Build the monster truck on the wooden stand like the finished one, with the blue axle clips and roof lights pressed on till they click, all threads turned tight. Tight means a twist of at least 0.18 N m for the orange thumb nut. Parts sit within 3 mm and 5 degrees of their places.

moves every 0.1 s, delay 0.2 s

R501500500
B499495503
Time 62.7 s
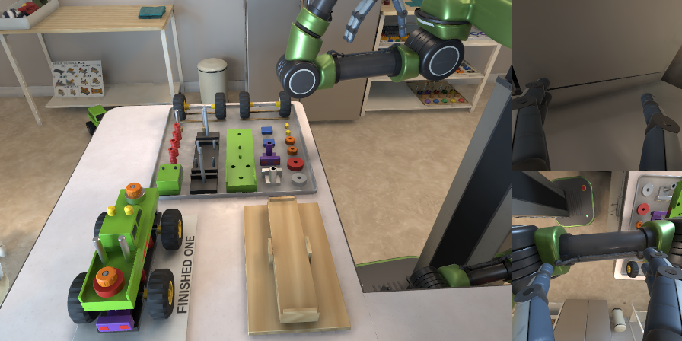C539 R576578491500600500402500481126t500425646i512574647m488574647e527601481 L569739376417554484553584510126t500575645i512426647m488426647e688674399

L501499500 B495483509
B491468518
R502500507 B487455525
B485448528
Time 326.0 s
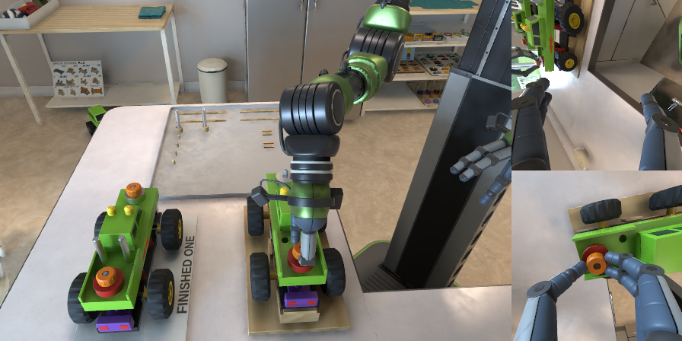C539 R520621353500600504493496600025t500478644i512520646m488519646e562573442 L607618388434572477568569524126t500575645i512426647m488426647e712577425

R501498502499427499500t500500501i500502500m500503500
R501498502500427499500t500499501m500504500
R502498502500439499500t500500503i500497501m500499501
R502498502500460499500t500501502
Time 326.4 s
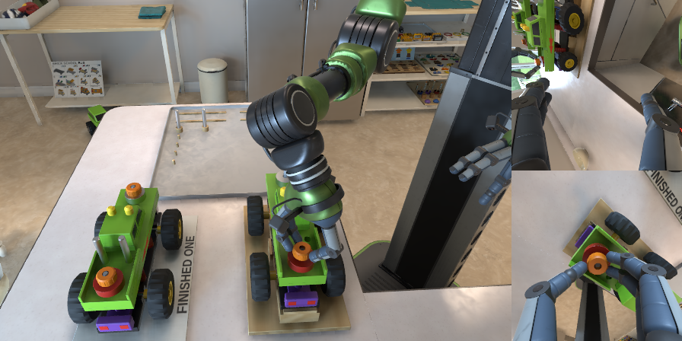C539 R520621353496600502418495557026t500478643i512522646m488520646e554563435 L607618389435572477568569524126t500575645i512426647m488426647e712577425

R502499502500481499500t500502501
Rt500506498i500495498m500495498
Rt500521490i500483493m500483493
Rt500500501i500498500m500499500
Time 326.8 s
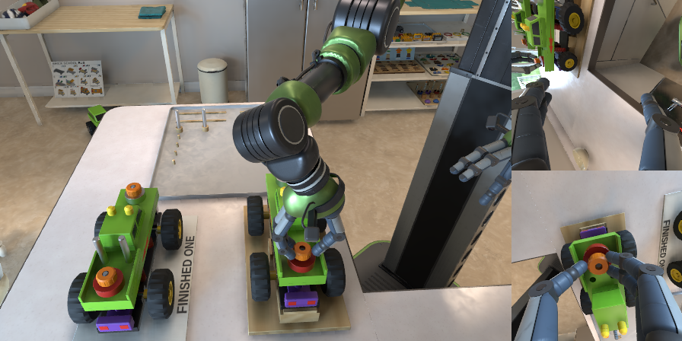C539 R520621353496600500400496503025t500479645i512521647m488520647e550551426 L607618388434572477568569524126t500575645i512426647m488426647e713577425

hold
hold
R500499501500516500500
R500499500500532500500i500498499
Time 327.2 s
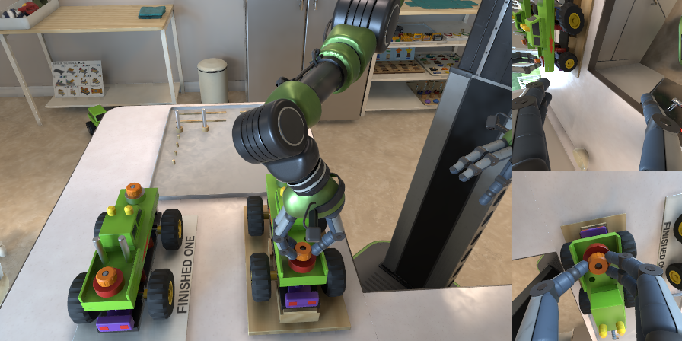C539 R520621353496600500400496503023t500480645i512520647m488519647e550551426 L607618388434572477568569524126t500575645i512426647m488426647e713577425

R500500500500544500500i500498499
R500500501500547500500
R500500502499548500500t500501499
R500499502499548500500m500498499
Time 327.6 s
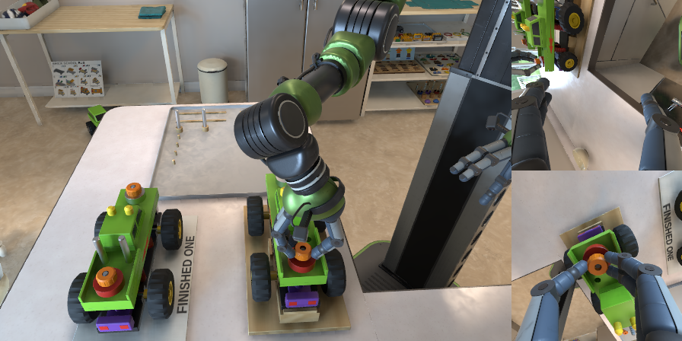C539 R520621352496600502405496532023t500479646i512519647m488520647e552557430 L607618388435572477568569524126t500575645i512426647m488426647e713577425

R500499501499548500500m500499500
R500499500499548500500
R500500500499548500500t500502499
R500500501500548500500
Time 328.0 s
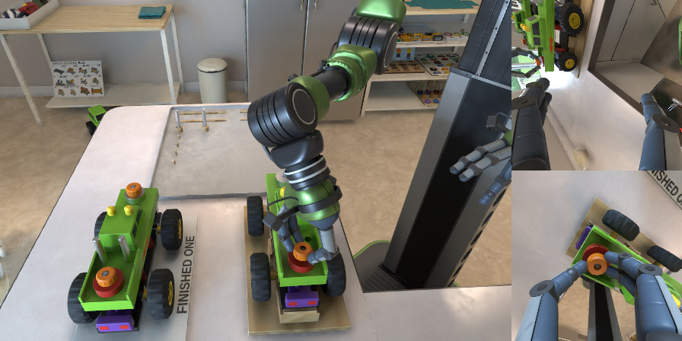C539 R520621352498600503445496583024t500478646i512519647m488519647e558569439 L607618389434572477568569524126t500575645i512426647m488426647e713577425

R500500501500548501500t500502500
R500499501500545501500t500497500i500504500m500504499
R500499501499535501500t500495500i500506500m500505500
Rt500495500i500506500m500505500
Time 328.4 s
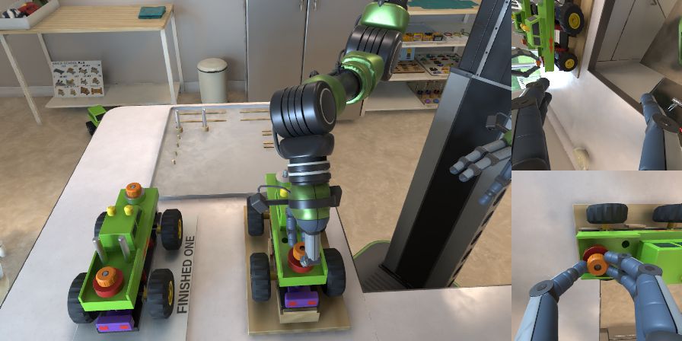C539 R519621352500600504493496600023t500479645i512519646m488520647e562572442 L607618388435572477568569524126t500575645i512426647m488426647e712577425

R501500501500487500500
R502500502501457500500i500501500m500501500
R501499502500436500500
R501499501500429499500
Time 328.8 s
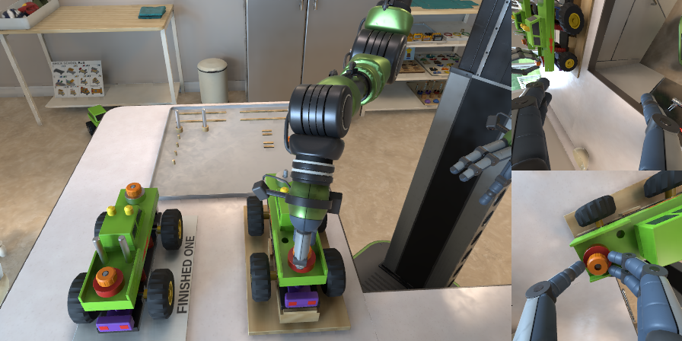C539 R520621352500600504518496598033t500474645i512525647m488525647e564574443 L607618389434572477568569524126t500575645i512426647m488426647e712577425

R501498501499427499500
R502498501499427499500
R502498502499427499500
R502498502500431499500t500504500i500496500m500495500
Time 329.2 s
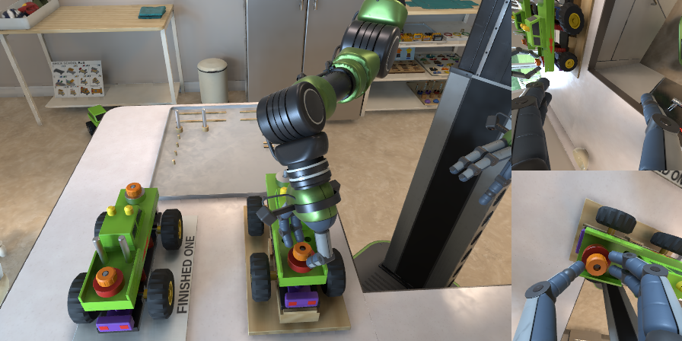C539 R520621353497600504442495581034t500474645i512525647m488525647e557567438 L607618389435572477568569524126t500575645i512426647m488426647e712577425

R502498502500449499500t500505500i500495500m500494500
Ri500495500
R501499501500507500500t500505499i500496499m500496499
R500499501500534500500t500515495i500488496m500488496
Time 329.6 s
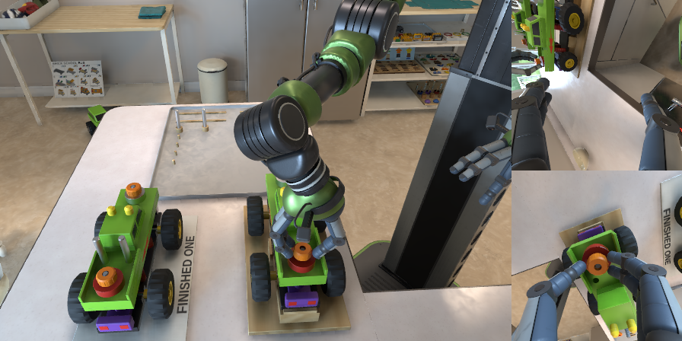C539 R520621353496600501401496513028t500477645i512522647m488521647e551553428 L607618388434572477568569524126t500575645i512426647m488426647e713577425

R500499501500551500500t500523489i500481492m500481492
R500499501499557500500t500516493i500486495m500486494
R500499501499558500500t500510496i500491497m500491497
R500498501499558500500
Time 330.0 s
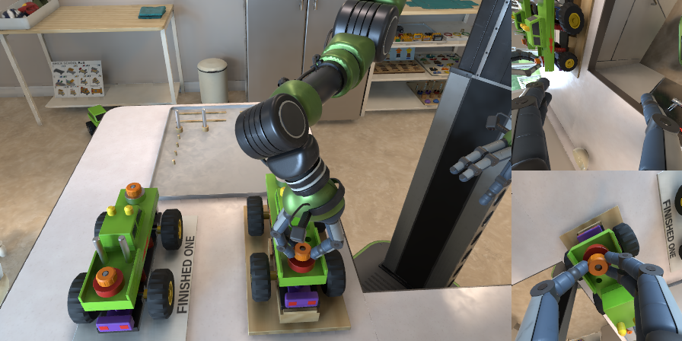C539 R520621353496600502407496538020t500482644i512519646m488518646e552558431 L607618388434572477568569524126t500575645i512426647m488426647e713577425

R500498501499558500500t500512496i500490497m500490497
R500498501499558500500t500515494i500488496m500489496
R500498501499558501500m500488496
R500498501499555501500t500512496i500490497m500490497
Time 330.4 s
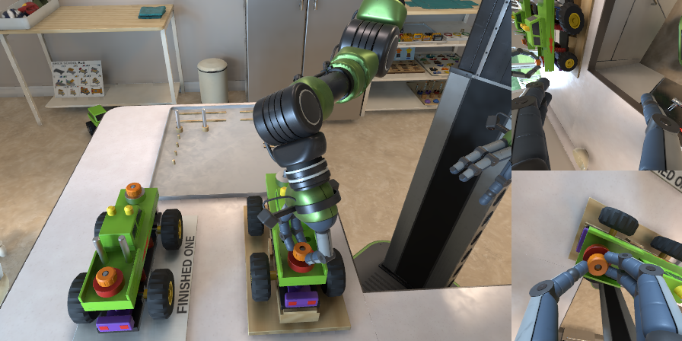C539 R520621352499600504453496588020t500481644i512519646m488518646e558569439 L607618388435572477568569524126t500575645i512426647m488426647e713577425

R500498501499542501500t500504499i500497499m500497499
Rt500499500i500501500m500501500
R501498501500488501500t500498500i500502500m500502500
R501499501500457501500t500497500i500504500m500503500
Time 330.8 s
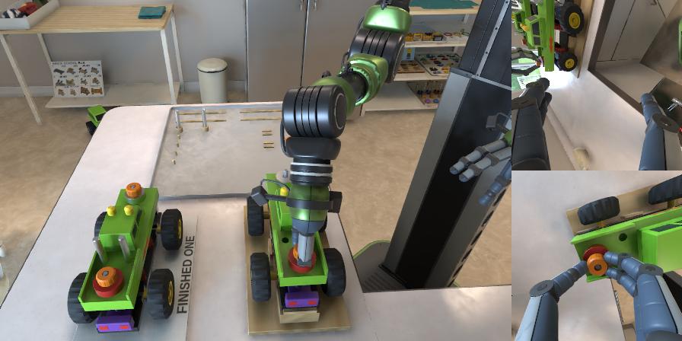C539 R520621352501600504516496599021t500480644i512519646m488517646e564574443 L607618388434572477568569524126t500575645i512426647m488426647e713577425

R501499501500436500500m500503500
R501499501500429500500i500502500
R500499501499427499500t500499500i500501500m500503500
R501499501499427499500m500503500
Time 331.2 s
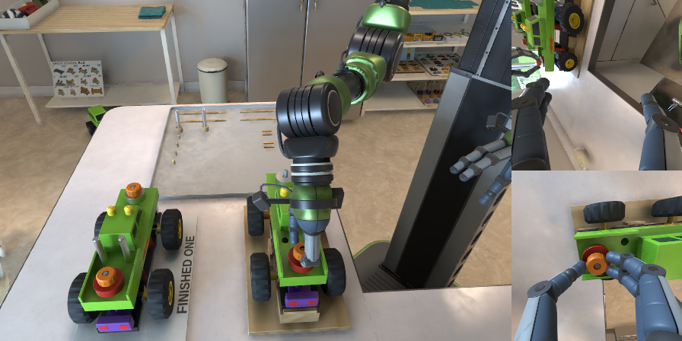C539 R520621353499600505482495598027t500477645i512522646m488520646e561572442 L607618389434572477568569524126t500575645i512426647m488426647e712577425

R501498502499427499500t500499500i500501500
R502498502500431499500t500503501i500497501m500496501
R502498502500450499500
R502498502500471499500i500496500m500496500
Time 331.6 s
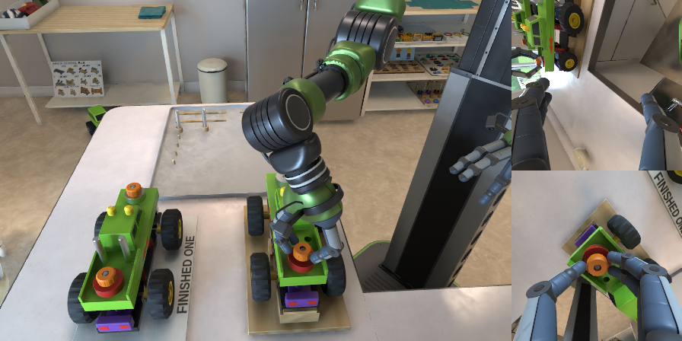C539 R520621353496600502412496548030t500476645i512523646m488524646e553561433 L607618388435572477568569524126t500575645i512426647m488426647e712577425

Rt500510497i500492498m500492497
Rt500501500i500498500m500499500
Ri500498500m500499500
hold
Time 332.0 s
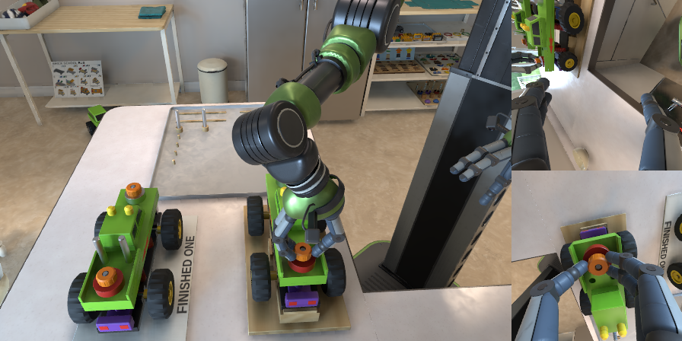C539 R520621353497600500400497503021t500481645i512520647m488519647e550550426 L607618388434572477568569524126t500575645i512426647m488426647e713577425

hold
Ri500497499
Rm500499499
hold
Ri500497499
R502500502i500496499
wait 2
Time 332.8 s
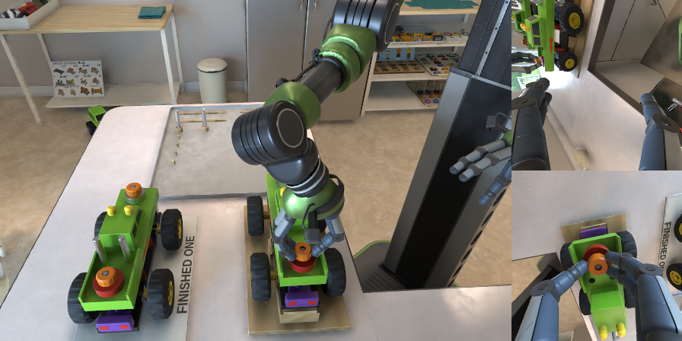C539 R520621353497600500400497503023t500480646i512520647m488519646e550550426 L607618388434572477568569524126t500575645i512426647m488426647e713577425

R501499501m500498500
hold
R501499501500510500500
R501500501500528500500i500495499
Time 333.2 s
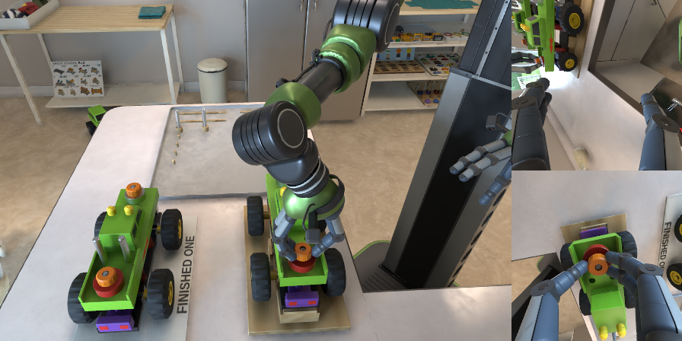C539 R520621353497600500400497503023t500480646i512520647m488519647e550550426 L607618388434572477568569524126t500575645i512426647m488426647e713577425

R501500501500545500500
R501500502500554500500
R501499502500557500500
R501499501499558500500m500498499
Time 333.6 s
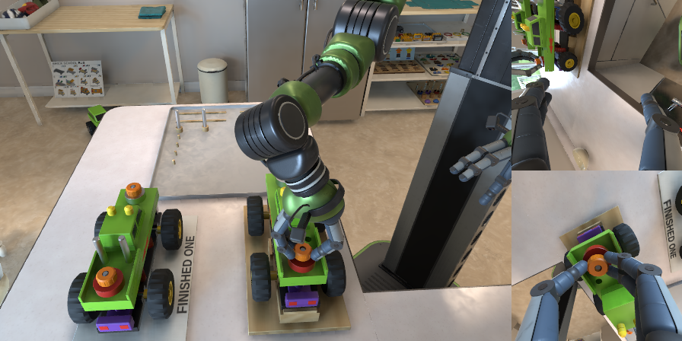C539 R520621352496600502407496538023t500479646i512519647m488520647e551556430 L607618388435572477568569524126t500575645i512426647m488426647e713577425

R501500501499558500500i500497499
R501500501499558500500t500502499
R501499501499558500500
R500499501500558501500
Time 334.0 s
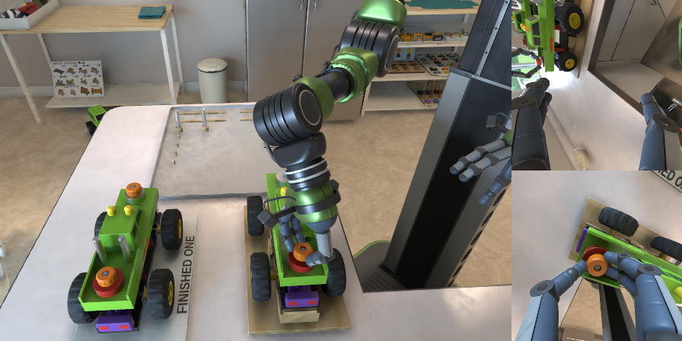C539 R520621352499600504453496588023t500479646i512518647m488519646e557568438 L607618389435572477568569524126t500575645i512426647m488426647e713577425

R500499500499549501500t500496499i500505499m500506500
R500499500499534501500t500496499i500506499
R501499501499506501500t500496499i500506499
R501499501500471500500t500498500i500504500
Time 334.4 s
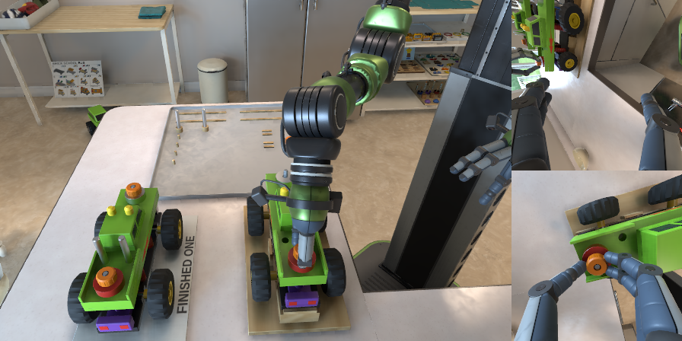C539 R520622352501600504516496599027t500477645i512520646m488521646e563574443 L607618388434572477568569524126t500575645i512426647m488426647e712577425

R501499502501445500500i500502501
R500499501500431500500t500500501
R501499501499428500500
R502499501499427499500
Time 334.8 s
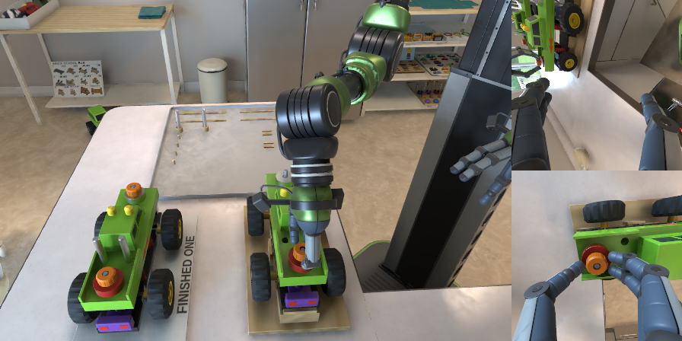C539 R520622353499600505481495598034t500474645i512525646m488524646e562573442 L607618389434572477568569524126t500575645i512426647m488426647e712577425

R502498501499427499500
R501498502500427499500
R502498502500439499500t500505500i500495500m500496500
R502498502500460498500
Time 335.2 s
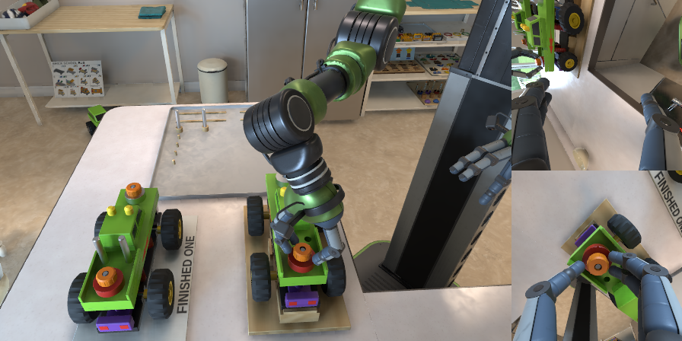C539 R520622353496600502412495548034t500474646i512525646m488524646e554563434 L607618388435572477568569524126t500575645i512426647m488426647e712577425

R502498502500491499500t500505500i500495500m500496500
R500498501500522500500t500505498i500497499m500497499
R500499501500544500500t500514494i500489496m500490496
R500499501500555500500t500517492i500486495m500486495
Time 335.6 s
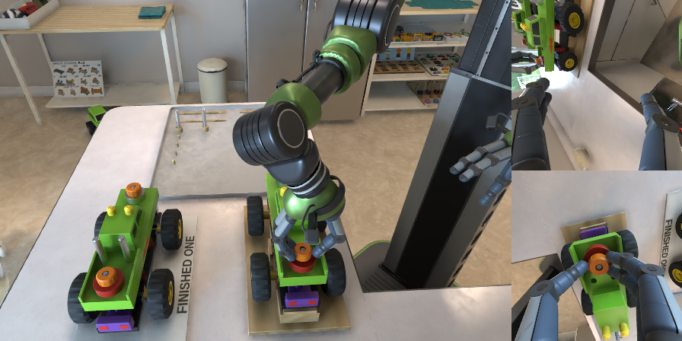C539 R520621353497600501400496509025t500479646i512521647m488521646e550551426 L607618388434572477568569524126t500575645i512426647m488426647e713577425

R500499501499558500500t500519492i500485495m500484495
R500498501499558500500t500522490i500483494m500481493
R500498501499558501500m500481493
R500498502499558501500t500523490i500483494m500481493
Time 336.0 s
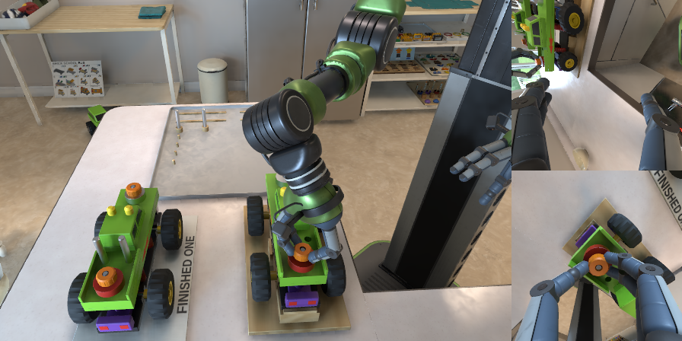C539 R520622352498600503432496573019t500482644i512518645m488519646e556566437 L607618388435572477568569524126t500575645i512426647m488426647e713577425

R500498502499558501500t500522490i500484494
R500498502499558500500t500521491i500485495m500483494
R500498501499549500500t500511496i500492497m500491497
R500498501499534501500t500501500i500501500m500500501
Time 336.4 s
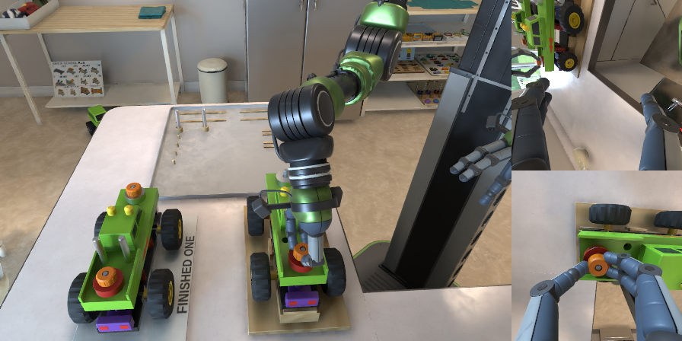C539 R520622352500600504486496599019t500482644i512517646m488519646e561572441 L607618388435572477568569524126t500575645i512426647m488426647e713577425

R501498502500506501500t500499500i500502500m500501500
R502498502500472501500t500498500i500503500m500503500
R502499502500445500500t500498499m500503499
R502499501500431500500i500502500m500502500
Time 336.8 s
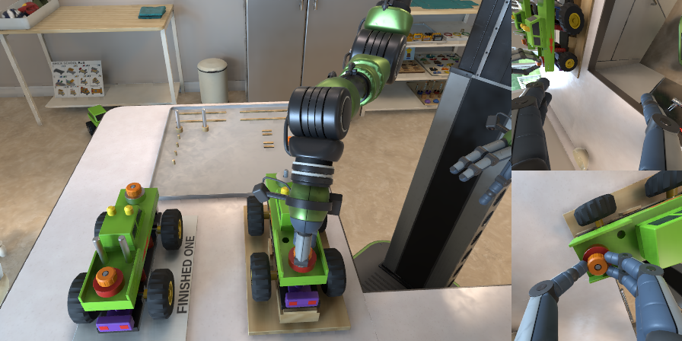C539 R520622352501600504517496598024t500479645i512519646m488520646e564574443 L607618389434572477568569524126t500575645i512426647m488426647e713577425

R501499501499428499500m500501500
R501498501499427499500
R501499501499427499500
R501499502499427499500t500499501i500501500
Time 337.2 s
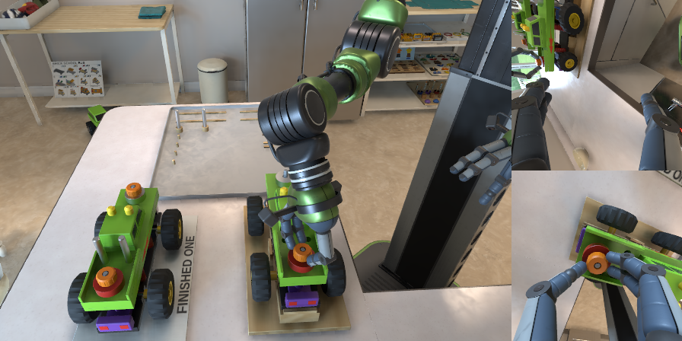C539 R520622353498600504441495581027t500478644i512522646m488522646e558569439 L607618389434572477568569524126t500575645i512426647m488426647e712577425

R502498502499439499500t500501502i500497501m500497501
R502497502500460499500i500501501
R502498502500481499500t500499500i500501500m500501500
Rt500508497i500493498m500493498
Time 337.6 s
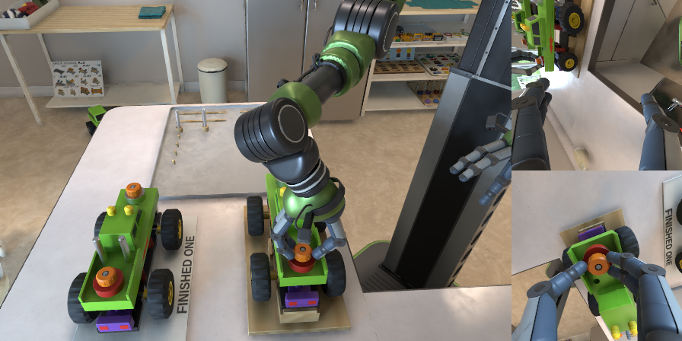C539 R520622353496600500401496513027t500478645i512521646m488522647e551555429 L607618388435572477568569524126t500575645i512426647m488426647e713577425

Rt500519492i500484494m500485494
Rt500528486i500475490m500476490
Rt500529484i500473488m500474488
Rt500527485i500474489m500475489
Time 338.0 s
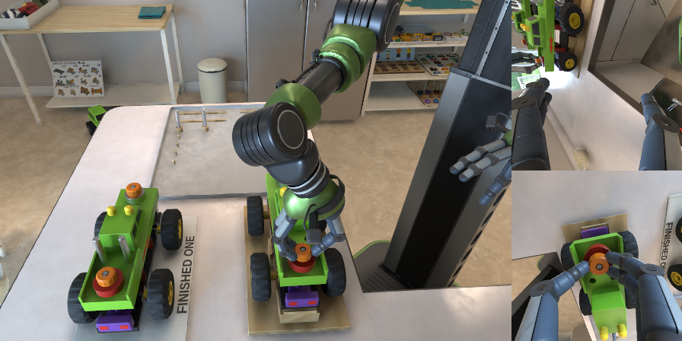C539 R520622353497600500400497503020t500483643i512520646m488520646e550550426 L607618389434572477568569524126t500575645i512426647m488426647e713577425

Rt500526487i500475490m500476490
Rt500525487
R501497501i500476490m500477490
Rt500524488m500477491
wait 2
R500496501500516501500t500523489i500477491m500478491
R499496500500532501500m500479491
R499496500500544501500i500478491
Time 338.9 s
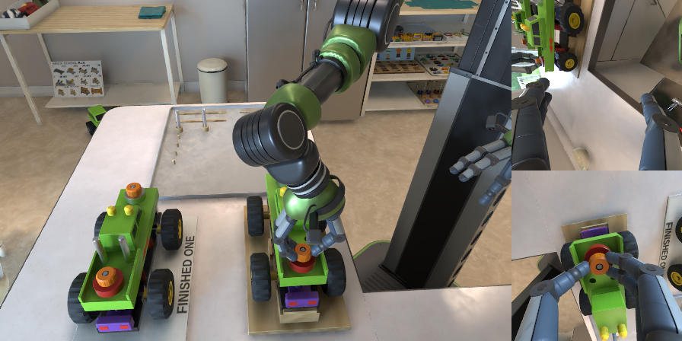C539 R520622353497600500400497503019t500483643i512520646m488519646e550551426 L607618388435572477568569524126t500575645i512426647m488426647e713577425

R499496500499547500500t500522490m500479492
R500497501499548500500i500479492m500480492
R500498501499548500500
R501498501499548500500t500521490
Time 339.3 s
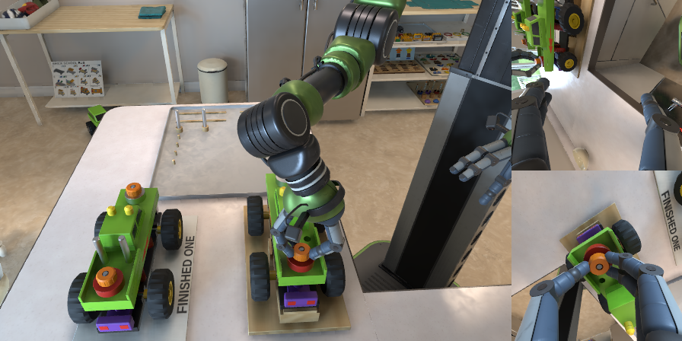C539 R520621353496600502411496545019t500483643i512520646m488519646e553560432 L607618388434572477568569524126t500575645i512426647m488426647e713577425

R500498501500548500500t500520491i500480492m500481492
R500498501500548500500
R500498501500548500500m500481493
R500498501499548501500
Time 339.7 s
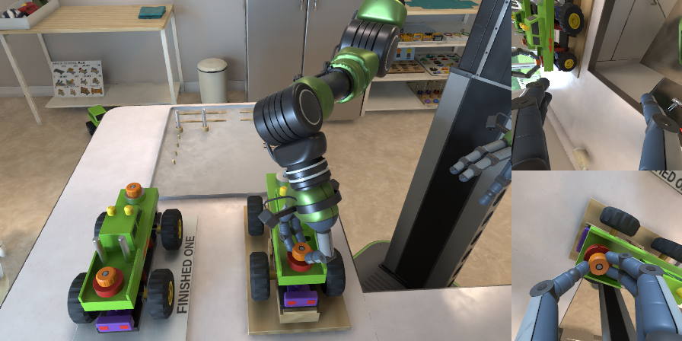C539 R520621352498600503451496587019t500483643i512520646m488519646e558569439 L607618388435572477568569524126t500575645i512426647m488426647e713577425

R500498501499545501500t500515494i500485495m500486495
R500498501499535501500t500505498i500495498m500495498
R501498501t500499500i500501500m500501500
R502498502500487500500t500498500i500502500m500502500
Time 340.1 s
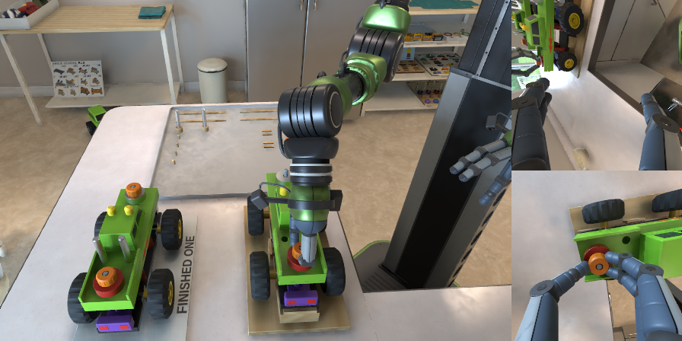C539 R519621352500600504506496600020t500483643i512520646m488519646e563573443 L607618388435572477568569524126t500575645i512426647m488426647e713577425

R502498502501457500500t500498500i500503500m500503500
R502499503501436500500m500502500
R502499502500429499500
R501499501500427499500
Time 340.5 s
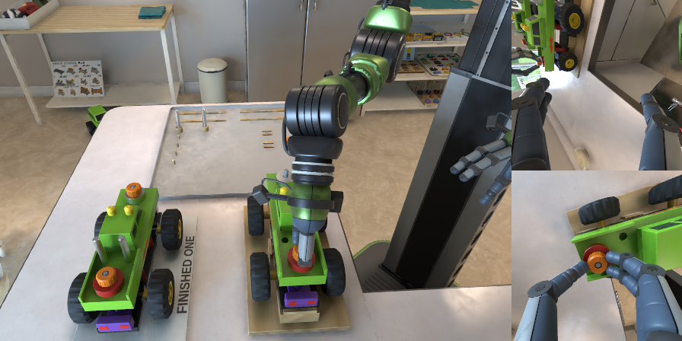C539 R520621352500600504502496600025t500479644i512522646m488521646e563573443 L607618388434572477568569524126t500575645i512426647m488426647e712577425

R501499501500427499500
R501498502499427499500
R502498502499431498500t500500502i500496500m500497500
R502498502500449498500t500501500i500497499m500497499
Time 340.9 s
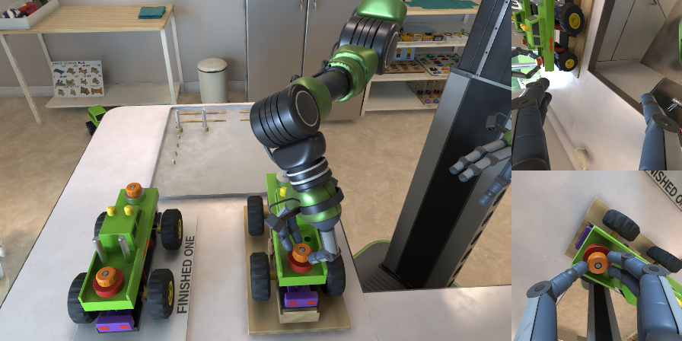C539 R520621353496600504425495566027t500479644i512523646m488522646e555564435 L607618388435572477568569524126t500575645i512426647m488426647e712577425

R502498502500473499500t500515495i500486496m500486496
R501498502500503500500t500531484i500475489m500474489
R501498501500524500500t500533481i500471487m500471487
R500498500500537500500t500531483m500473488
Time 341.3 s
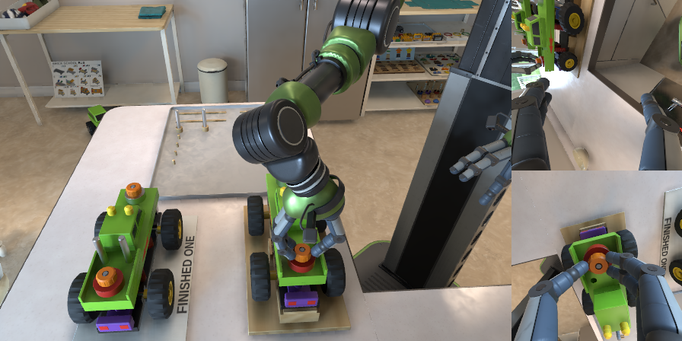C539 R520621353497600500400497506022t500481644i512520646m488519646e550551426 L607618388434572477568569524126t500575645i512426647m488426647e713577425

R500498500500542500500t500528485i500474489m500475489
R500498500499543500500t500526487i500475490m500477490
R500498501499541500500t500520491i500482493m500483493
R501497501499532500500t500507497i500494498m500494498
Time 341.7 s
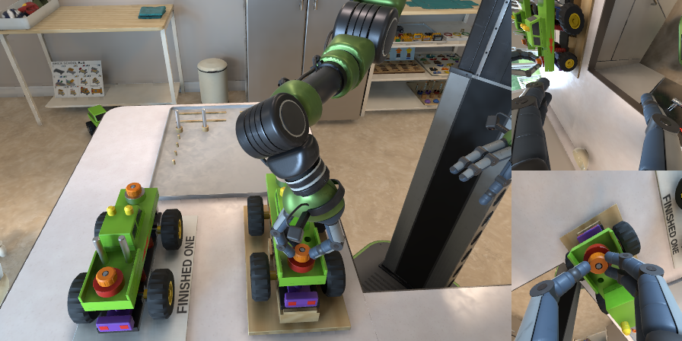C539 R520621353497600502409496541018t500483643i512519645m488518645e552559431 L607618388434572477568569524126t500575645i512426647m488426647e713577425

Rt500499500i500501500m500501500
R501498502500488501500t500498500i500502500m500502500
R501498502500461501500t500498500i500502500m500502500
R501499502500442500500
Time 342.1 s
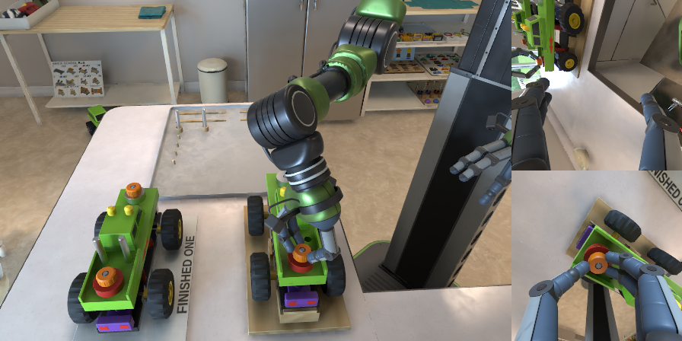C539 R520621352498600503432496573021t500481643i512520646m488519646e556566437 L607618388435572477568569524126t500575645i512426647m488426647e713577425

R501499502500439499500t500496502i500501501m500499501
R502499502500454499500t500512497i500489497m500489497
R502498502500473499500t500529486i500475490m500476490
Rt500538475i500468484m500467483
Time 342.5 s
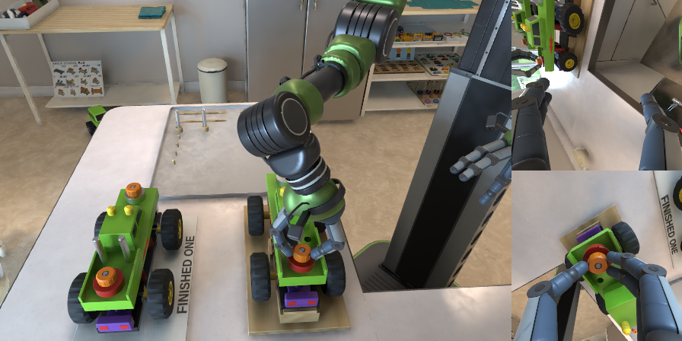C539 R520621353496600501404495526026t500479644i512523646m488521646e551556429 L607618389434572477568569524126t500575645i512426647m488426647e712577425

R501498502t500532480i500472487m500471486
Rt500530483i500473488m500472487
Rt500528485i500474489m500473488
Rt500527486m500474489
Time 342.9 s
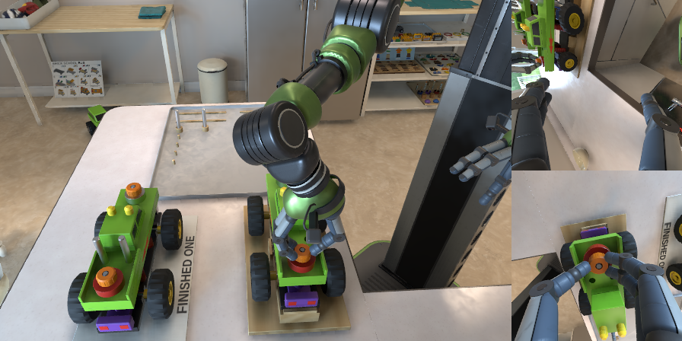C539 R520621353496600500400496503018t500483643i512519645m488518645e550551426 L607618388434572477568569524126t500575645i512426647m488426647e713577425

R501498502500501500500t500531482i500471487m500471486
R501499502500508499500t500535479i500468485m500468484
R501501502500515499500t500536477i500468484m500467483
R501503502500521499500
R501504502500522500500
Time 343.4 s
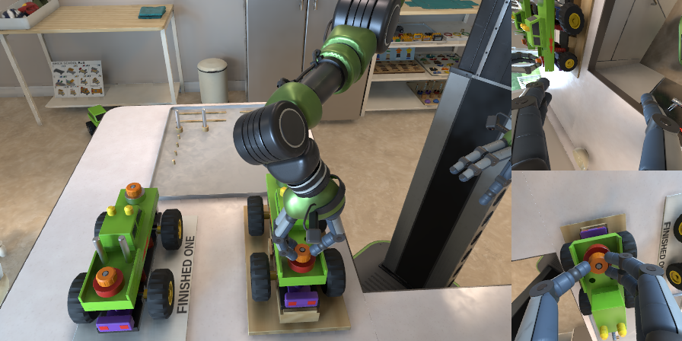C539 R520621353496600500400496505018t500483643i512519645m488518645e550551426 L607618388434572477568569524126t500575645i512426647m488426647e713577425

R501504502500523500500
R501504502500523499500
R500504502500523499500
R500503502500523499500
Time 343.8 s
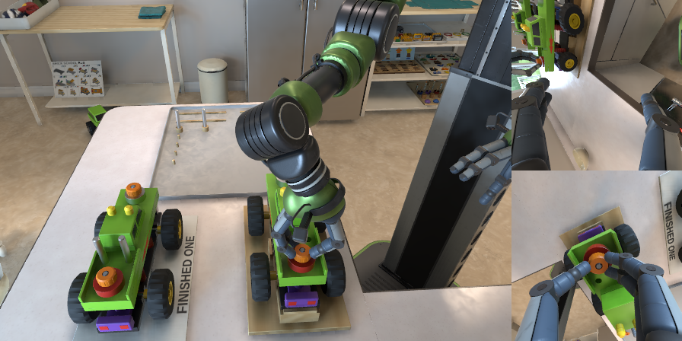C539 R520621353496600501405496530018t500483643i512519645m488518645e552556430 L607618389434572477568569524126t500575645i512426647m488426647e713576425

R501503502500523500500
R501503502500524500500
R501503502500524499500
R500503503500523499500
